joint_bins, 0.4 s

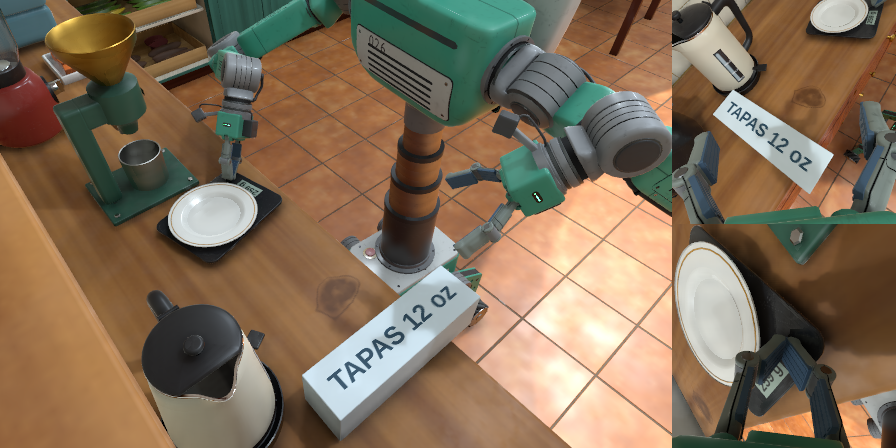R joints 52 34 124 123 47 85 125, 492 -101 31, 47 35 -81, -65 -49 -58, 0. L joints 146 104 70 133 108 72 -6, 372 408 263, 62 -48 -63, -65 -75 -8, 116. Torso joints 300. Camera 753 672 731, -39 -55 -74, -81 59 -1

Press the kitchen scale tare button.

137 135 134 142 142 138 135 0 128 128 129 128 128 128 128 255 128
